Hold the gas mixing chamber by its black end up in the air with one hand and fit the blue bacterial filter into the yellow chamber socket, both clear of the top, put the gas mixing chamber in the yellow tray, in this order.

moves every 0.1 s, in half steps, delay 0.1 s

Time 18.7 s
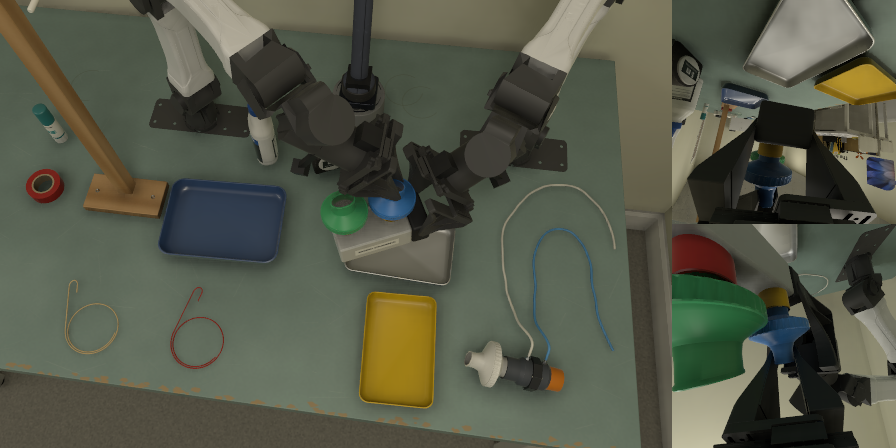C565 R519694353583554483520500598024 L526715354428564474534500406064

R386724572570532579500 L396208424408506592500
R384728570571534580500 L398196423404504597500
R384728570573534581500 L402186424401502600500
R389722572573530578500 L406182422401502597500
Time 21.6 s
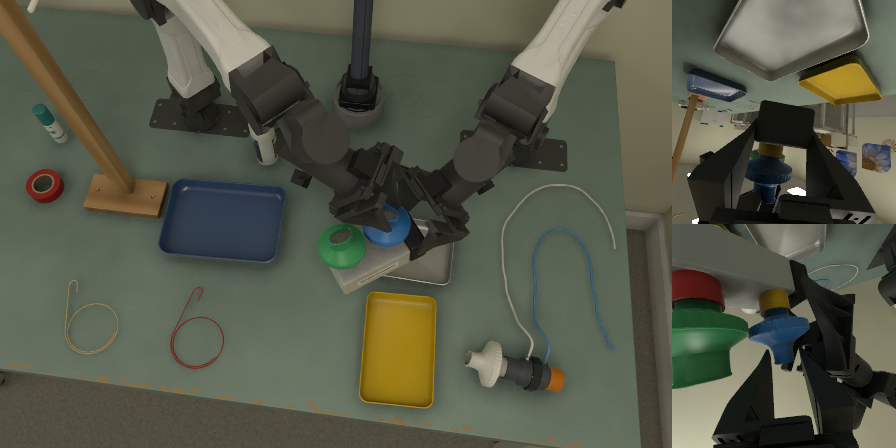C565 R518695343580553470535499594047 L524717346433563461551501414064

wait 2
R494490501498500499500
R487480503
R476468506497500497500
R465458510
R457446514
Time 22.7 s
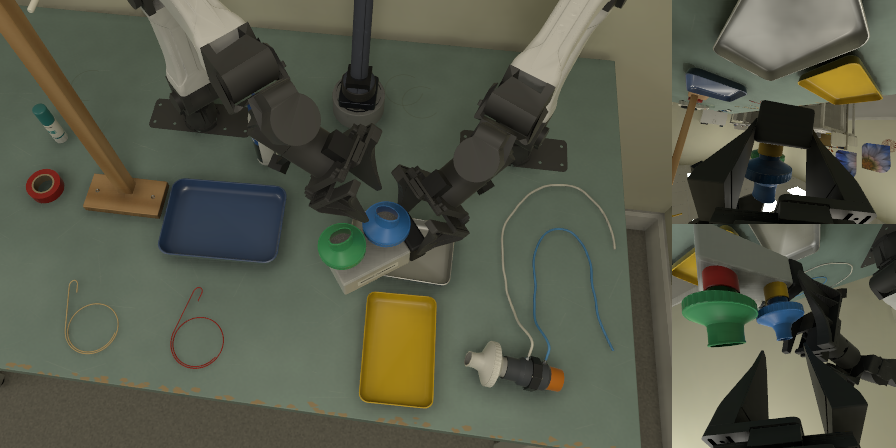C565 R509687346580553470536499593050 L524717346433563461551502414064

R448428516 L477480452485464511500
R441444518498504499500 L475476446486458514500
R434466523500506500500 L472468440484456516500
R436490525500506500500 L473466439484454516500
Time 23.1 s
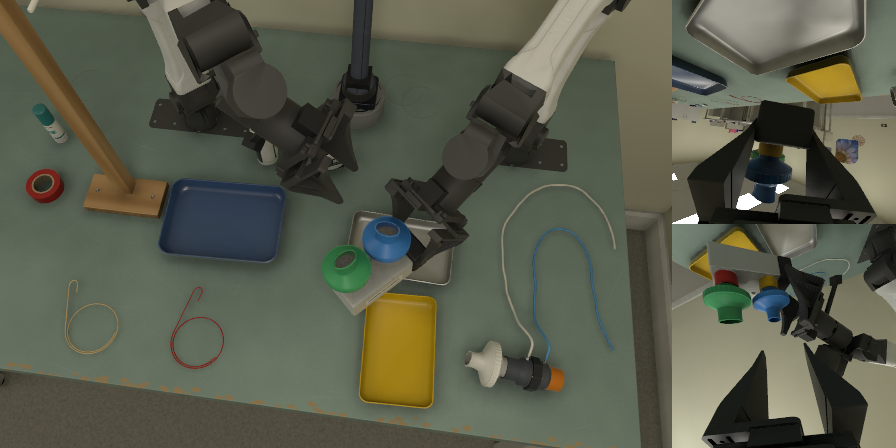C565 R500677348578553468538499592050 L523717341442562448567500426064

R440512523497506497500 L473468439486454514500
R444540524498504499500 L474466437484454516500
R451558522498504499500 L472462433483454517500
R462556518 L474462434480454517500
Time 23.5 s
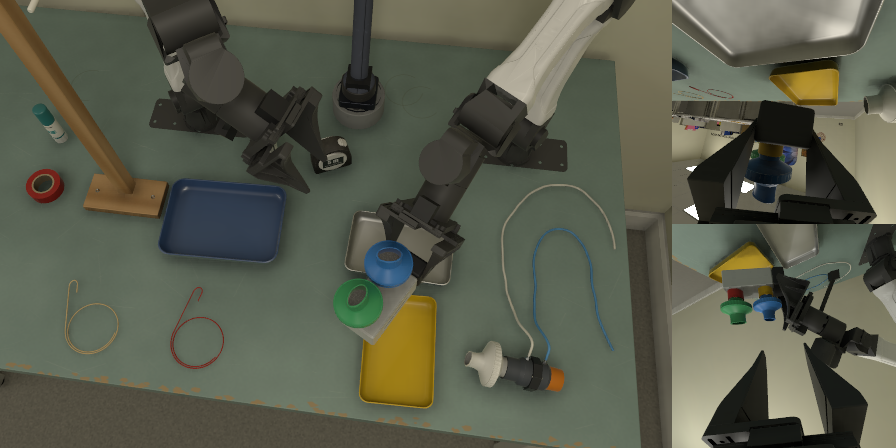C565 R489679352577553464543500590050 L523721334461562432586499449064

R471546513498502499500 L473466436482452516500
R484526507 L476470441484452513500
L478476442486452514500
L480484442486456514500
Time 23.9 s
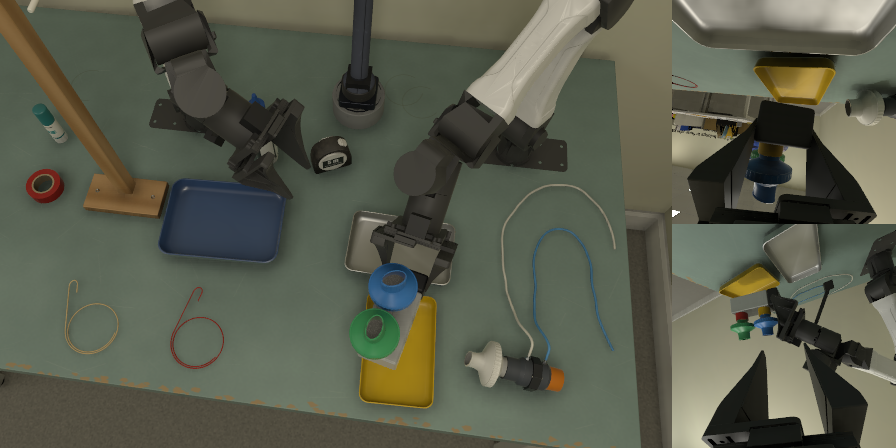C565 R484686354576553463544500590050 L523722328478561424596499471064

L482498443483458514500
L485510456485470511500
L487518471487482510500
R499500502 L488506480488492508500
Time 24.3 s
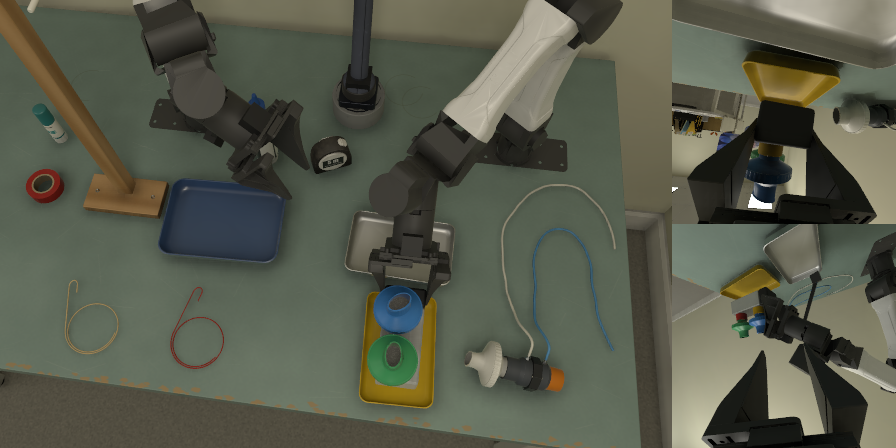C565 R484687354576553463544500590050 L523727323495559420600499493064

L488494483
hold
hold
L488488483488494508500
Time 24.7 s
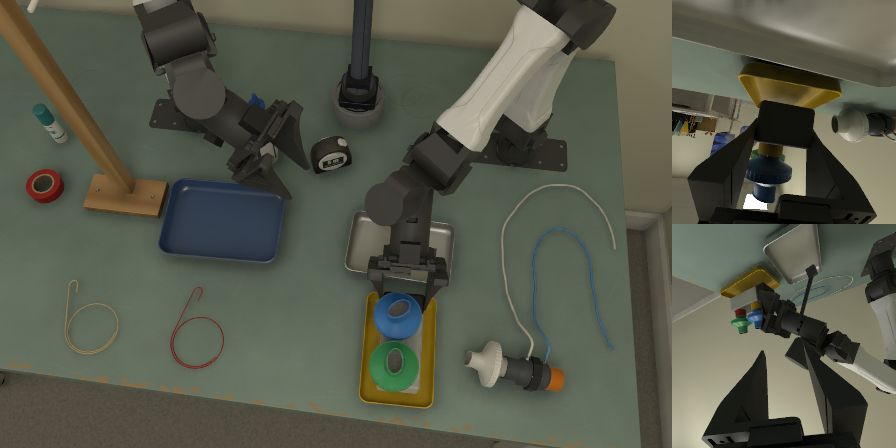C565 R484687354576553463544500590050 L522730322496559420600500495064

L488494483
L488502480
L488506480485494508500
L488512480485494508500
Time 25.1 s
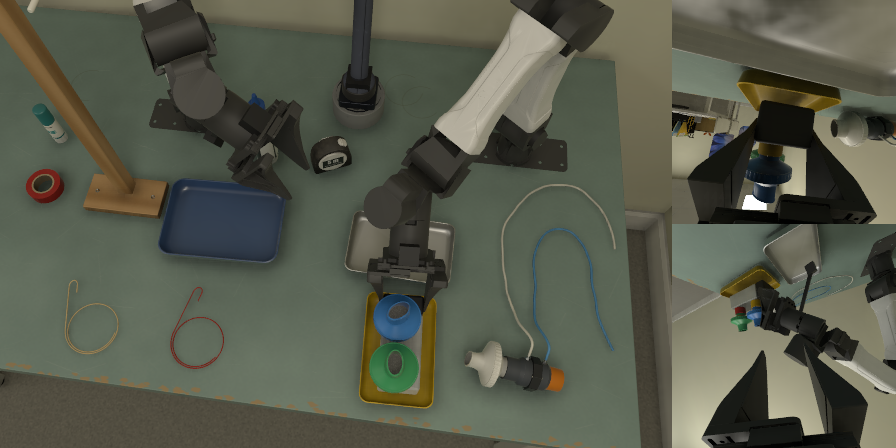C565 R484687354576553463544500590050 L522733322497559420600499496064

L493518484488494505500
L496522492492496504500
L497522497496498502500
L502520501500498500500
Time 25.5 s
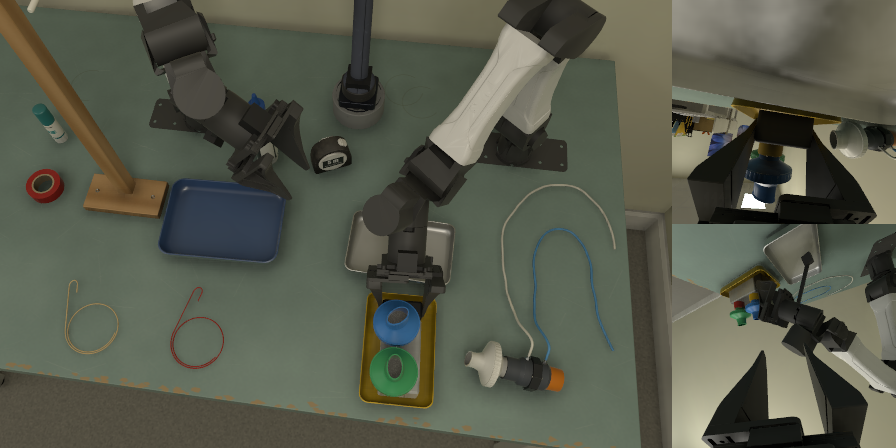C565 R484687354576553463544500590050 L522738321497558418600500497064

hold
hold
L502518504501500496511
hold
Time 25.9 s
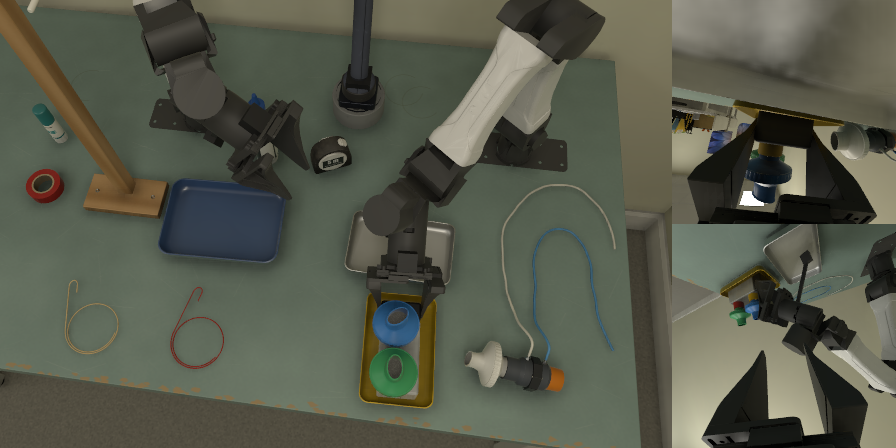C565 R484687354576553463544500590050 L522739321497557418600501497070

hold
hold
L502506504
L504492517500500500500
L504470529
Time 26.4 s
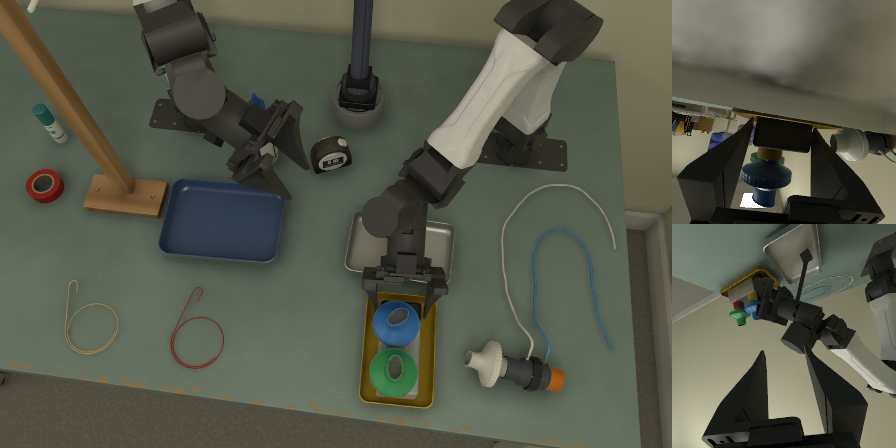C565 R484687354576553463544500590050 L522740321498558419600500497075

L504438542497500503500
L501412545
L502392541
L504380532
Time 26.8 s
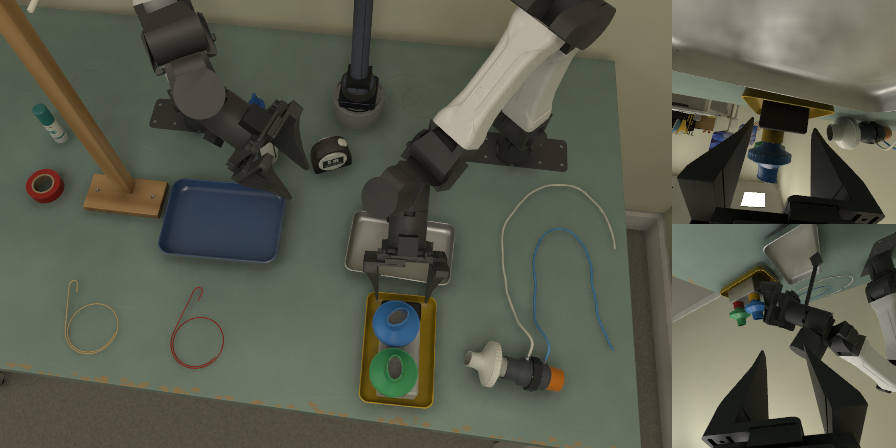C565 R484687354576553463544500590050 L522733327497558419600501496075

L505372528497498503500
L507380529
L507432529
L504488527
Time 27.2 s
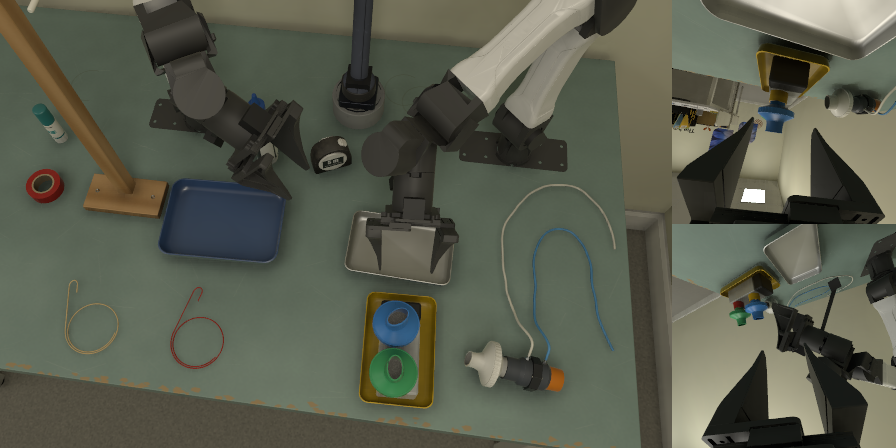C565 R484687354576553463544500590050 L523714333497558418600501497075

L503516518
hold
hold
hold
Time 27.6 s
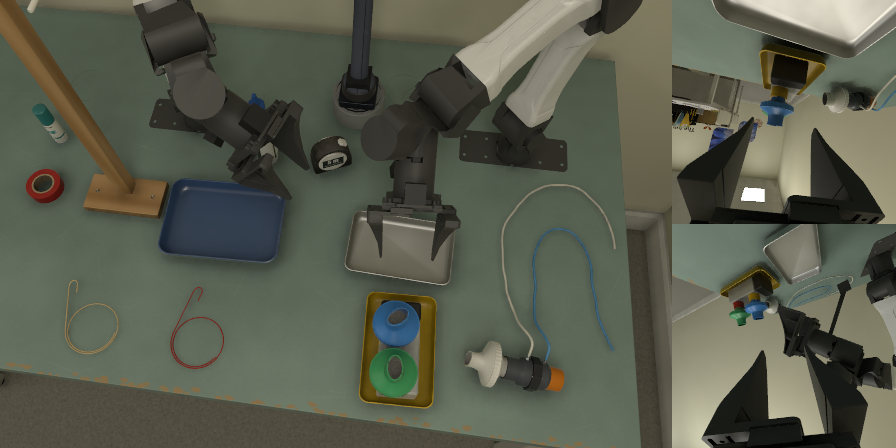C565 R484687354576553463544500590050 L523713336497558418600501497075

hold
hold
hold
hold
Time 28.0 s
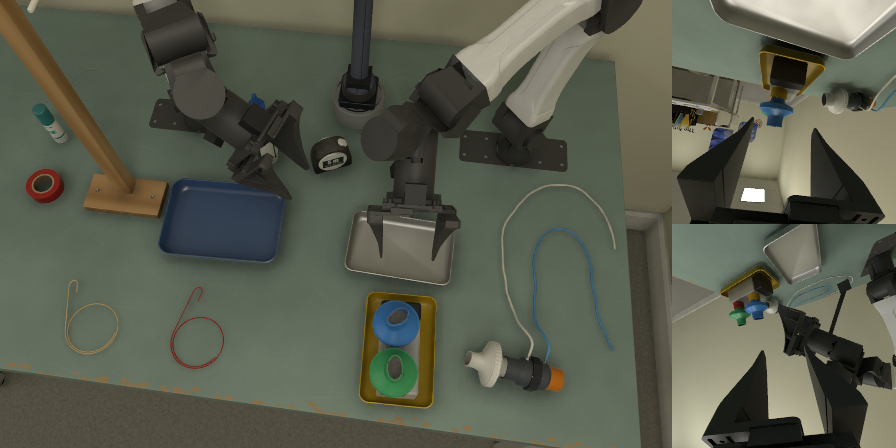C565 R484687354576553463544500590050 L524713336497558419600501497075

hold
hold
hold
hold
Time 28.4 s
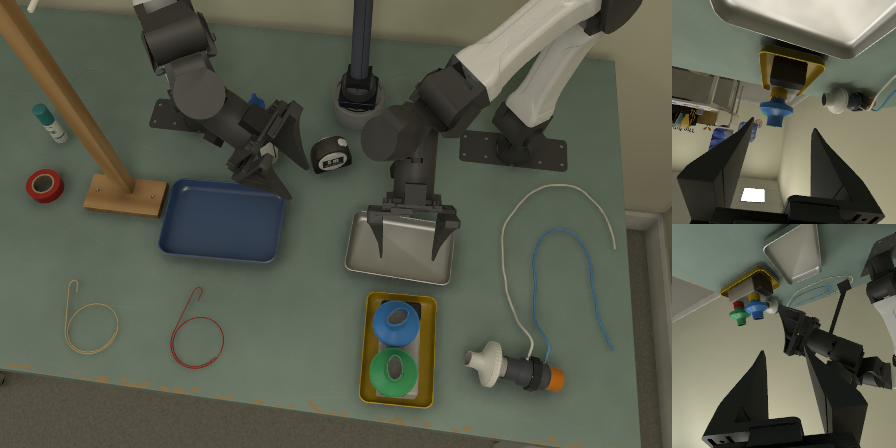C565 R484687354576553463544500590050 L524713336497558419600501497075

done
